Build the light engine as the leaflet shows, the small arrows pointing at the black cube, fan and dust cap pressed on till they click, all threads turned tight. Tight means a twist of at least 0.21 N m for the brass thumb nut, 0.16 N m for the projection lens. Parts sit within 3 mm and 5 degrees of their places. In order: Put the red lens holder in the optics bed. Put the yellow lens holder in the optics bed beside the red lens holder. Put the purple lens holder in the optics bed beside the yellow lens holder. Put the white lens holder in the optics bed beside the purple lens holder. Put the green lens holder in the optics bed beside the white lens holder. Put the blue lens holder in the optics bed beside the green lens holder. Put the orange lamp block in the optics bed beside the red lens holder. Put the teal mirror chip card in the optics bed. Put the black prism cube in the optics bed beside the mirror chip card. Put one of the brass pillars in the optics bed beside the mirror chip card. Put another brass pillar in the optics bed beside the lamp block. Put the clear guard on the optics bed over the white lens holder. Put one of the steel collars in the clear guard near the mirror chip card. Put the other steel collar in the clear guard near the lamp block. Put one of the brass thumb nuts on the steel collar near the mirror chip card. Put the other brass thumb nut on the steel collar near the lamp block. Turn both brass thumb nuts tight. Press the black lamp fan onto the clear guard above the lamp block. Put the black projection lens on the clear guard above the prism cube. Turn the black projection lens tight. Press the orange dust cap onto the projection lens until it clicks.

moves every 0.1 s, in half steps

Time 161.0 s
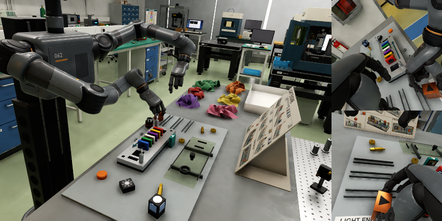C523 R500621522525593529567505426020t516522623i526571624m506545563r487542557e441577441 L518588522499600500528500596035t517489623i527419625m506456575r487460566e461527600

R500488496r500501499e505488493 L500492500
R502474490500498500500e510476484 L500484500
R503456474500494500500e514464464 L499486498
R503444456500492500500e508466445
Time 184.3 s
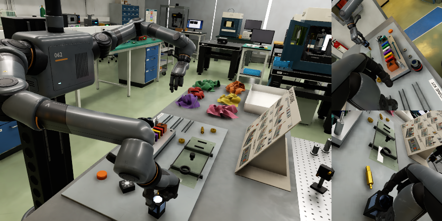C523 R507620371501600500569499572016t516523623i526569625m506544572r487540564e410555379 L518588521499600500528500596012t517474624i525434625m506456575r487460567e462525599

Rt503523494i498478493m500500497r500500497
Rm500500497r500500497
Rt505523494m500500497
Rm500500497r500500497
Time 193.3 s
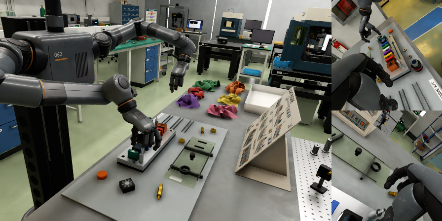C523 R493607418501600499589499454045t517502625i527584618m506544575r487540567e399546373 L518588521499600500528500596012t517474624i525434625m506456575r487460567e462525599

R546520417502482499500t499503496i499489489
R543534421500482500500t500508490i499489493
R540548427500484500500t500512484i499490498e500506500
R539556429500484500500t500510486i499495499e508512503
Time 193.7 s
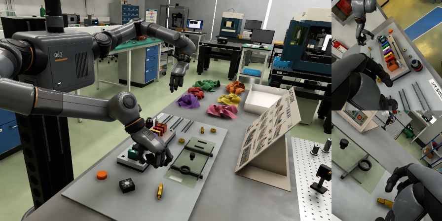C523 R502616401500600500594500466027t517513612i526570609m506544575r487540567e396546373 L518588521499600500528500596012t517474624i525434625m506456575r487460567e462525599

R536554433502486499500t500509492i500496500
R529546446501488497500t500510497
R521536461499492498500t500501500i500497500
R510520479t500503499i499493498m500500498r500500498
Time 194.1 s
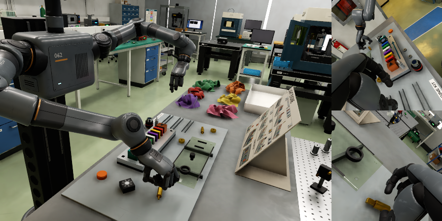C523 R507624391501600501596500473018t517521607i526568609m506544575r487540567e399550373 L518588521499600500528500596012t517474624i525434625m506456575r487460567e462525599

R504506494500498500500t500501500i500501500m500501500r500499500
Rt500504500i500502500m500500501r500499500
Rt500501500i500502501m500500501r500500501
R500502500t501504499i500496499m500500498r500501498
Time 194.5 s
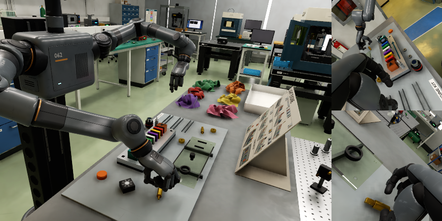C523 R508625391501600501596500474016t517523607i526567609m506544575r487540567e399551374 L518588522499600500528500596012t517474624i525434625m506456575r487460567e462525599

R500508500t500501500i500499500m500500499r500501500
R498516501499500498500t500501500i500502500m500500501
R498526501m500500501
R500530500t500502501i500499501m500500501
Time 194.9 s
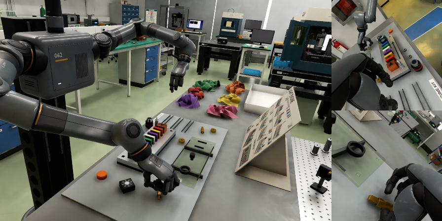C523 R508628391501600500596499474014t517525607i526567608m506544575r487541566e399553374 L518588521499600500528500596012t517474624i525434625m506456575r487460567e462525599

R500526500t500501500i500499500
R500518500t500503499i500496499m500500498r500500499
R500510500t500501500i500499500m500499500r500499500
Rt500502500i500498500m500500499
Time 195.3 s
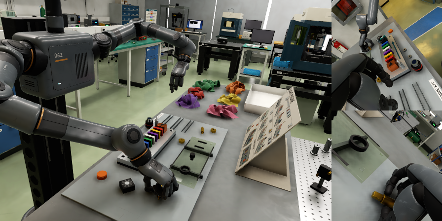C523 R508632391501600500596499474011t518527607i526564608m506544574r487541566e400555374 L518588521499600500528500596012t517474624i525434625m506456575r487460567e462525599

Rt500501501i500500501m500500501r500500501
Rt500501500i500499500
Rt500503499i500496499m500500498r500501498
Rt500506498i499494498m500500497r500500497
Rr500500497
Rt501505499i500496499m500500497r500500497
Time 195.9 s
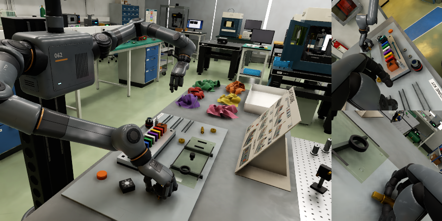C523 R508632391501600500596499474004t517531606i525560608m506544572r487540564e400555374 L518588521499600500528500596012t517474624i525434625m506456575r487460567e462525599

Rm500500497r500500497
Ri500496499m500500497r500500497
Rt500504499i499495498m500500497r500500497
Rt500505499m500500497
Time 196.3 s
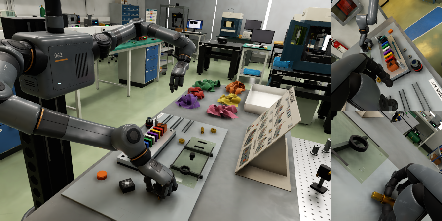C523 R508632391501600500596499474003t518532607i525559608m506544569r487541561e400555374 L518588521499600500528500596012t517474624i525434625m506456575r487460567e462525599

Ri500495498m500500497r500501497
Rm500500497
Rr500501498
hold
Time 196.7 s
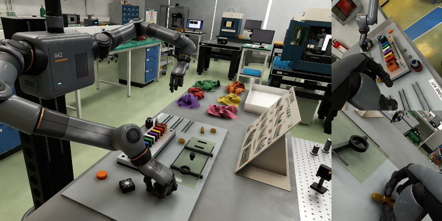C523 R508632391501600500596499474002t517532607i525559608m506544565r487542558e400555374 L518588522499600500528500596012t517474624i525434625m506456575r487460567e462525599

Rt501506498i499494498m500501499r500501499
hold
Li500499501
Lt500504501i501494502m500500504
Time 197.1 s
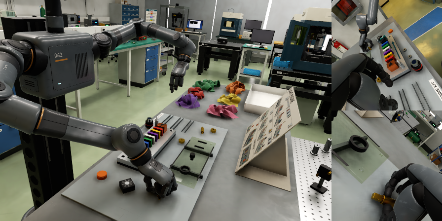C523 R508632391501600500596499474003t517532607i525558608m506545564r486543557e400555374 L518588522499600500528500596013t517474624i525433625m506456575r487460567e462525599

Lt500516502i502481503m500496522
Lt500529500i503469500m500475541
Lt500533498i503469497m500451543
Lt500525496i502478495m500442527
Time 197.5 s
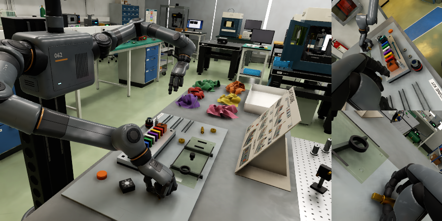C523 R508632391501600500596499474003t517532607i525558608m506545564r486543557e400555374 L518588522499600500528500596075t517504624i528401625m506424621r487460567e462525599

Li501489497m500463509
Lm500480501
Lm500493500
Lt500492502i499507502m500502500
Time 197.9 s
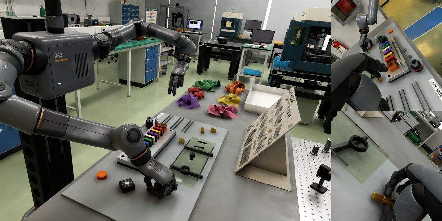C523 R508632391501600500596499474003t517532607i525558608m506545564r486543557e400555374 L518588522499600500528500596096t517512622i529393623m506395625r487460567e462525599

R500494500 Lt500486502i499512502m500510500
R500486500 Lt500483501i499511501m500510499
R499474503500498500500 Lt500487500i499511499m500511499
R498468505497494499500 Lt500489500i499510500m500511500
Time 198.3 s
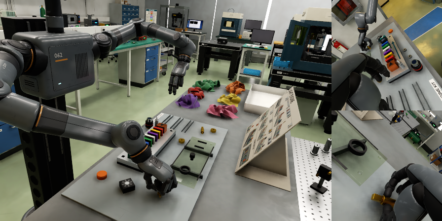C523 R508629391501600500597499475003t516532607i525558609m506545564r486543557e399554374 L518588521499600500528500596070t517494623i528409625m506407624r487460567e462525599

R496466511493488499500 Lt500488500i499511500m500512500
R495468516488482499500e498476496 Lt500485500i499512500m500512500
R492472524486474498500e491476496 Lt500487500i499511500m500512500
R491474527483470497500e494480496 Lt500490500i499512500m500512500
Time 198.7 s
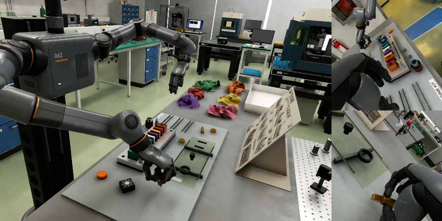C523 R507622395504600491599496490003t516532607i525558609m506545564r486543557e398549373 L518588521499600500528500596040t517479624i526423625m506422625r487460567e462525599

R490474529480468496500 Lt500497500i499511500m500512500
R490474529480468496500t503506498 Lt500498499i500503499m500502499
R490474529483468497500 Lt500501500i500502500m500501500
R490474529483470497500 Li500502500m500501500
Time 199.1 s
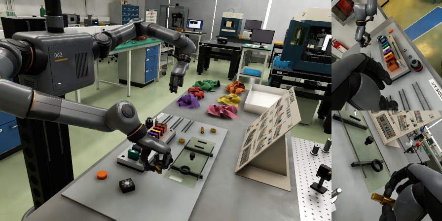C523 R505617401510597478599493515003t517532607i525558609m506545564r486543557e396546372 L518588521499600500528500596032t517477623i526429625m506428624r487460567e462525599

R490476529483470497500 Lt500494499i500506499m500506499r500499499
R490476529482468495500 Lt500497500i500502500m500503500r500499500
R487476529484468495500 Lt500494499i500502499
R487474529483470493500 Lt500501501i500498501r500500501
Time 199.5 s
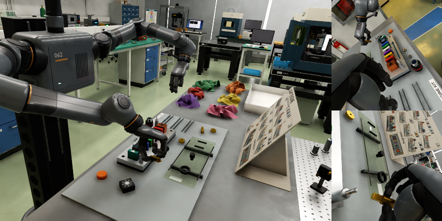C523 R502611406520593469592493538003t517532608i525558609m506545564r486543557e394543372 L518588521499600500528500596024t517473623i525433624m506432624r487459566e462525599

R489474528484470490500
R489476528486468489500 L499500498
R488478526486468489500 L495498480501498502500t500501500
R487478527488468488500e484486499 L490496458501496506500
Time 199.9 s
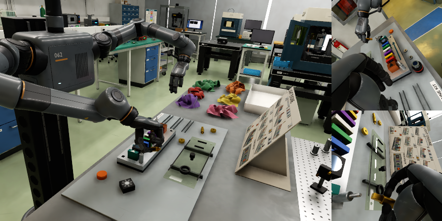C523 R501607412534588465582491557003t517532608i525558609m506545564r486543557e390541371 L518588520498600500527500596027t517475624i525432625m506432624r487459567e462525598

R487478524488468488500e480486496 L484494432501494511500e532510480
R487480524488468486500e479492497 L481494411500490513500
R487484524490470485500 L479492403498490514500
R487490524491468487500 L475494401498490514500
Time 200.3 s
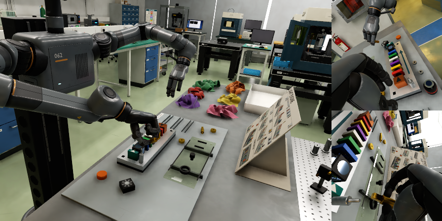C523 R498602418552579468563490577003t517532608i525558609m506545564r486543557e386539370 L513587500487599500520503598027t517475624i525432625m506432624r487459567e471529593

R489494523492468484500 L475490401498490514500
R487498524494468483500 L475492401498490514500e546512453
R487500524496468482500 L477492400497490513500e544512449
R489502523496468482500 L478492402497490513500e539512449
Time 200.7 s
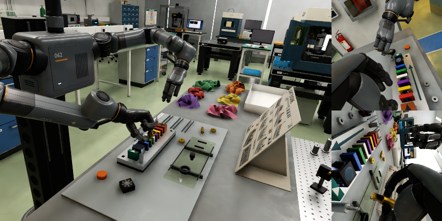C523 R497601423567571477544487589003t517532608i525558609m506545564r486543557e381542370 L508585481478598498514505599027t517475624i525432625m506432624r487459567e481532582

R488502521498470483500 L476492402496488515500e539512443
R489500523498470483500 L476492402496488515500e535508440
R489502523497468481500 L476494402495490513500
R488502521497468481500 L476494402495490513500
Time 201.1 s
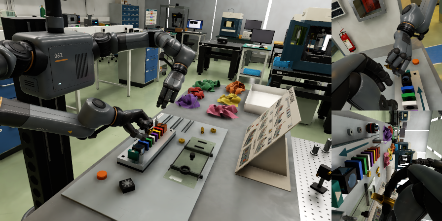C523 R494601429580559495517485597003t517532608i525558609m506545564r486543557e377549369 L502583457467594494504508600027t517475624i525432625m506432624r487459567e489535569

R488502521499468480500 L477494404495490513500
R491500522500468482500 L478496410495490512500
R491500522501468484500 L479508430496492509500e514506451
R491500522503470483500 L480518452496494506500
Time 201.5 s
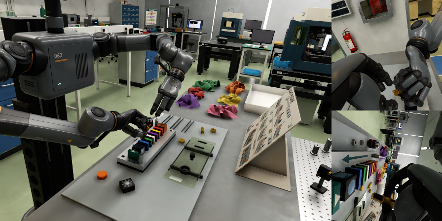C523 R492601434586549513494485599003t517532608i525558609m506545564r486543557e376555370 L497583441460591490498510600027t517475624i525432625m506432624r487459567e494537555

R494502519504476485500 L483522475
R494502514504480489500 L487522493
R497500508501488493500 L493514499
hold
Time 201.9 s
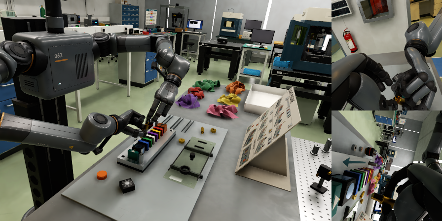C523 R491601437587541526479484596003t517532608i525558609m506545564r486543557e377559370 L494587437459590489496511599027t517475624i525432625m506432624r487459567e494539553

hold
hold
L501502502497506499500
L499504503492514497500
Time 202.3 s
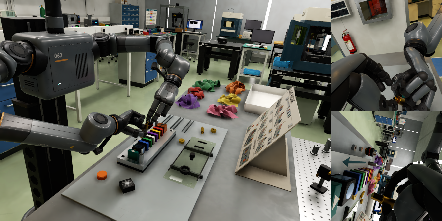C523 R491601437587541526479484596003t517532608i525558609m506545564r486543557e377559370 L494588437459590489500512599027t517475624i525432625m506432624r487459567e494539553

L498506501487522495500
L498508501484526495500
L496510500484530495500
L496510502483530493500
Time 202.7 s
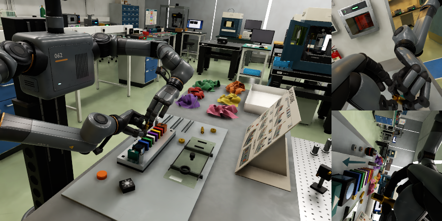C523 R491601437587541526479484596003t517532608i525558609m506545564r486543557e377559370 L494589437460591486520524595027t517475624i525432625m506432624r487459567e495546552

L496510500483530493500
L496508502484530495500e501524479
L496510500484528495500
L495514498487524495500
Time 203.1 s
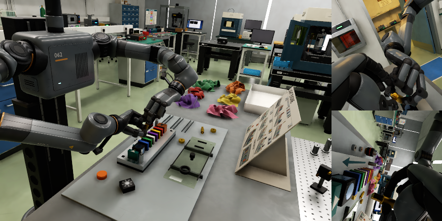C523 R491601437587541526479484596003t517532608i525558609m506545564r486543557e377559371 L493591437461591482540534585027t517475624i525432625m506432624r487459567e495552548

L490520498492518497500
L486522498495512498500t500497500i500503500m500502500
L486522498i500502500m500501500
L486520498t501491498i500503499m500504499r500500498
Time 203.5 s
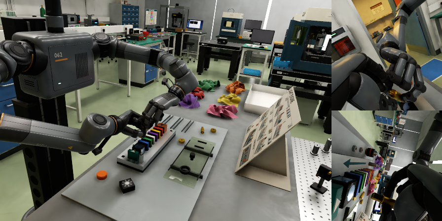C523 R491601437588541526479484596003t517532608i525558609m506545564r486543556e376559371 L492595436461590481546537581022t517472624i525436624m506433624r487459567e494556546

L488516499t500496500i500504500m500504500r500501500
Lt500497500m500504500
L492506502t499499501i500497501m500504501r500500501
Lt500503500m500504500
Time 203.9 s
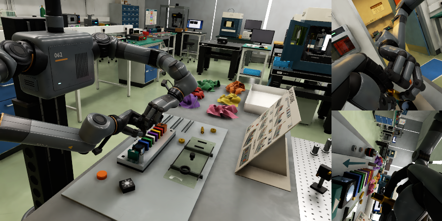C523 R491601438588540526479484596003t517532608i525558609m506545564r486543556e376560371 L492596436461590481546537581014t517469624i525439624m506438625r487460567e494557546

Lm500505500
Lm500505500
Lm500505500
Lm500505500
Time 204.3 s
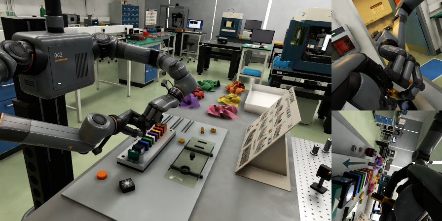C523 R491601438588540526479484596003t517532608i525558609m506545564r486543556e376560371 L492596436461590481546537581015t517472623i525438624m506443625r487460567e494557546

Lm500505500
Lt500497500i500501500m500501499
Lt501490498i500503499m500502498r500500498
Lt501484495i499507498m500505496r500500497
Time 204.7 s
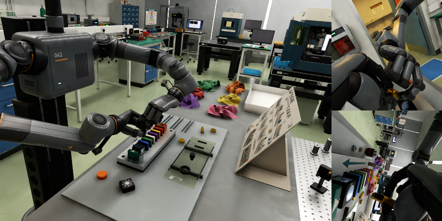C523 R491601438588540526478484596003t517532608i525558609m506545564r486543556e376560371 L492596436461590481546537581008t517467623i525439624m506447623r487460566e494557546

Lt501484495m500506497r500500497
Li499508498m500505498r500500497
Lr500500497
Lm500502500r500500497
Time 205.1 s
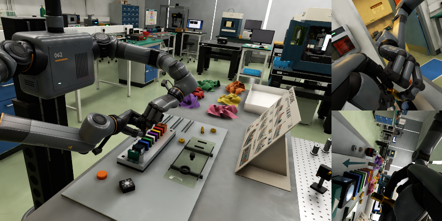C523 R491601438588540526479484596003t518532608i525559609m506545564r486543556e376560371 L492596436461590481546537581002t516464622i525438624m506453621r487460562e494557546

Lt503488497i499510497m500502500r500500497
Lr500500497
Lt503487496i499511497m500502499
Lm500503499r500499498
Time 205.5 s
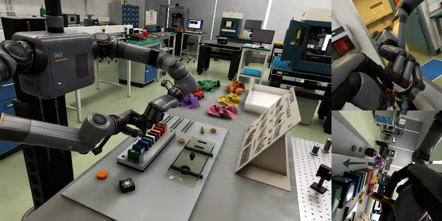C523 R491601438588540526479484596003t518532608i525559609m506545564r486543556e376560371 L492596436461590482546537581002t517464622i525439625m506454621r487460559e494557546

hold
hold
Rt501503499i500497499 Lt503486495i499512496r500499499
Rt499500500i500499500
Rt500499500i500501500
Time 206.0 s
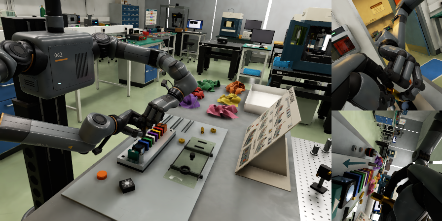C523 R491601438588540526479484596004t518532608i525559610m506545564r486543556e376560371 L492596436461590482546537581001t517464622i525439625m506455621r487458557e494557546

Rt500498500i500502500
Rt500498499i500502499
Rt500497500i500503500
Rt500494501i501507500m500499504r500498503
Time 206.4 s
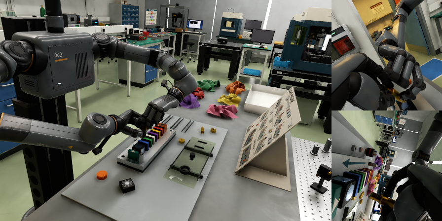C523 R491601438588540526478484596007t518530607i525561609m506545564r486543556e376560371 L492596436461590482546536581001t516464622i525439625m506455621r487458557e494557546

Rt500495500m500499507r500499504
Rt500497500m500499507r500498507
Rm500500506r500498507
Rm500500506r500498511
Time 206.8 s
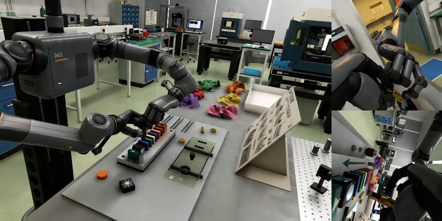C523 R491601437588540526479484596014t518525608i526568609m506543571r487541561e376559371 L492597437461590482546536581001t516465623i525440625m506455621r487458557e494557546

Rm500500505r500499511
R504498498m500501504r500500511
R499496498m500501503r500501509 Lt505483495i499510496r500499499
R487490497m500500501r500502507
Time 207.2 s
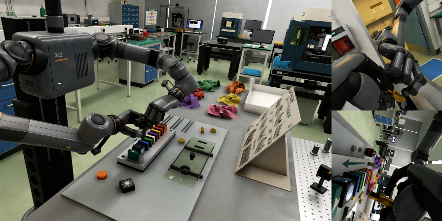C523 R490600437588540526479484596014t518525608i526568609m506544576r487539568e375559370 L492597437461590482546537581001t515466623i525441625m506456621r487458557e494557546

R471484492m500500499r500501506
R460480486498502505500r500501504
R456480479496506511500r500500497 Lt504488496
R464480473495510518500r500500493 Lt503494498i499510497m500498501
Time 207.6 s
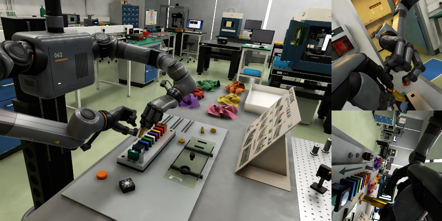C523 R482597434587544524481484597015t518525608i526568609m506544575r487540574e368552370 L491597437461590482547536581001t516464623i525439625m506455621r486457556e494557546

R472484467494514523500r500500493 Lt503496499i499509497
R478488464494516528500 Lt503495499
R481488462495516530500 Li499508498m500499501
R481488462495518530500 Lt502493498i499507498
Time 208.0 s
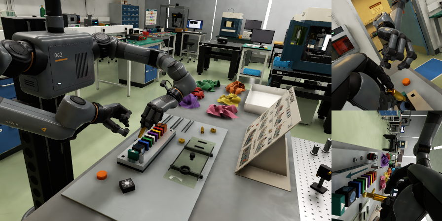C523 R477595427580558514493486599015t518525608i526568609m506544575r487540567e363539370 L491597437461590482547536581004t517467623i525440625m506453622r486457556e494557546

R482488460495518531500
R483488461498518532500 L499494498
R483488461500518531500 L497488499502498499500
R485488461502518530500 L491484496503492496500
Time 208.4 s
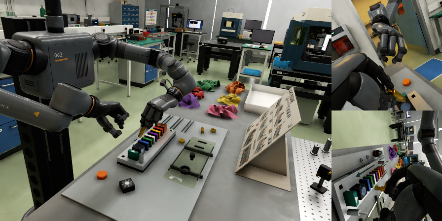C523 R473593417564577501512490599015t518525608i526568609m506544575r487540567e361531372 L491596436461591482546536581004t517467623i525440625m506453623r486457556e494556546

R484488459502518530500 L483488493504486491500
R482488460502518530500 L474496488509480487500t502492498i499508497
R483488461503518532500 L468506485513476485500t502490497m500501499e504450512
R485488461504518531500 L464510482512474483500t502488497i499509497m500502499
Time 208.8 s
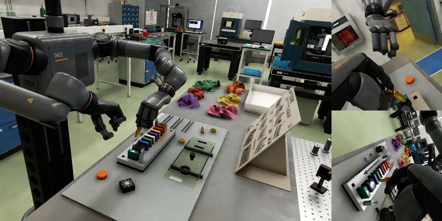C523 R469591409547588495525492597015t518525608i526568609m506544575r487540567e360528373 L487595434470594483539528588004t517467623i525440625m506453623r486457556e495549549

R486490458506518530500 L464512482512472483500t502486496i499510496
R486490458507518532500 L464512482512472483500t503485496i499511496m500503499
R484490459509516531500 L464512482513472485500t503484495i499513495m500503498
R485490461508516530500 L462512481514472484500
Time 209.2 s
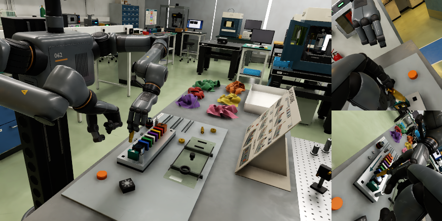C523 R464589399522598495540496591015t518525608i526568609m506544575r487540567e362527373 L479598430486598489520514597001t517465623i525439625m506455622r486457556e495537546

R487490460507518528500 L462512481515474486500t504484495i499515495m500503499
R488492462508516525500 L464514482513474487500e499486458
R489494470508512521500 L470520484513476489500e500500460
R494496483504508513500 L480528487507484492500e500514464
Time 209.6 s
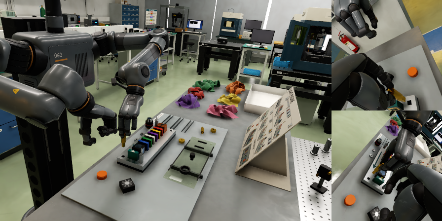C523 R461587391503600500551499586015t518525608i526568609m506544575r487540567e364527372 L472602427497600499503502600000t517465623i525440625m506456622r486457556e495533538

L490538494504492496500e502520481
L496538500502496499500
R500500500 L498534501
R500498500500500500500 L500520500
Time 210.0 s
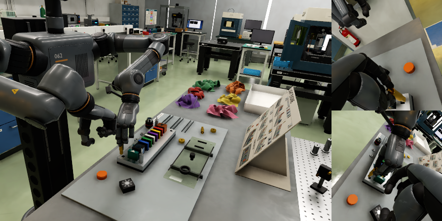C523 R461587390500600500552500585015t518525608i526568609m506544575r487540567e365527372 L471609426499600501499499600000t517465623i525440625m506456622r486457556e495538534

L500510500
hold
hold
R500500500 L501500502499496498500
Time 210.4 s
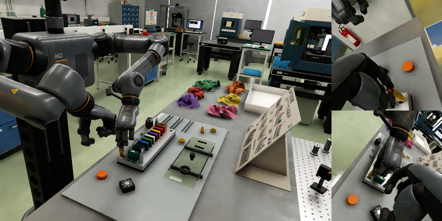C523 R460587390500600500552500585015t518525608i526568609m506544575r487540567e365527372 L471611426499600501499499600000t517465623i525440625m506456622r486457556e495539534

L503500501497492499500
L504498503496490500500
L504498503496488500500
L504498503496486500500
